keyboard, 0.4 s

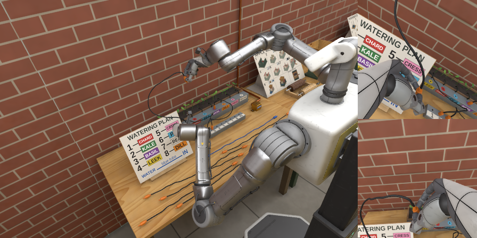R -30 530 1032, -58 79 -19, -28 3 96, 2, tips 18 38 122, 19 63 123, 7 48 68, -11 47 60. L -45 776 956, 47 56 69, 88 -24 -40, 2, tips 18 -38 122, 20 -62 123, 7 -48 67, -11 -47 60. Base. Camera 1003, -7 60 80, 99 12 0

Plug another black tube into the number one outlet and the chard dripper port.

R> d11 f46 w61 i2 e1 l4 x2 L> d31 r26 w55 k1 q4 l3 x2
